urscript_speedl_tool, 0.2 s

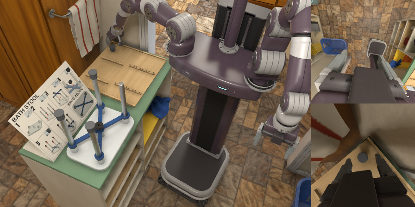R -264 1153 1456, -28 87 41, 82 0 57, 72. L 403 828 480, 2 100 -6, -85 5 52, 94. Base. Camera 2051, 1 78 63, 100 -1 0

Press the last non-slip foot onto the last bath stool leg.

speedl(in_tool([-0.016, 0.003, 0.032, 0.00, 0.00, 0.00]), a=5) # right
rq_move(59) # right
speedl(in_tool([0.000, 0.000, 0.000, 0.00, 0.00, 0.00]), a=5) # left
rq_move(0) # left
set_base([0.000, 0.000, 0.00])
